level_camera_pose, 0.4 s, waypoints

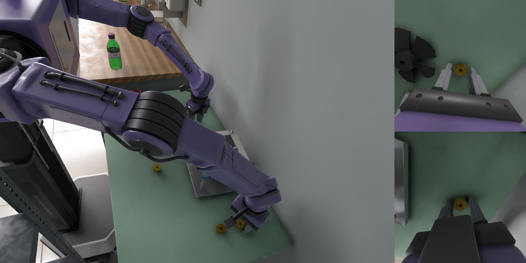R 225 682 272, 0 100 0, 73 0 -69, 40. L 74 668 711, 0 100 0, 77 0 64, 40. Base. Camera 696, 9 71 69, 99 -13 0
R556670318500600500573500431040 L519667428500600500577500564040 B500500500

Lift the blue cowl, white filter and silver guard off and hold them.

L519656428500600500577500564040
